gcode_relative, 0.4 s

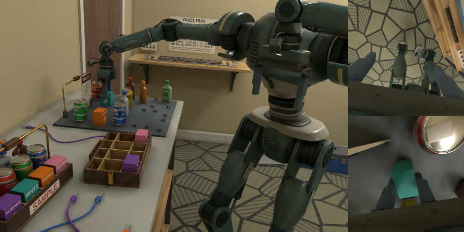R 330 -681 880, -1 1 -100, -77 -63 0, 35. L 321 145 1092, 0 0 -100, 0 -100 0, 110. Base. Camera 1029 528 1304, -64 -68 -35, -75 66 6

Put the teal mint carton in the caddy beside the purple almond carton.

T1 G91 G1 X4.6 Y12.8 Z90.8 A0.0 B-0.1 C2.2 S32.7
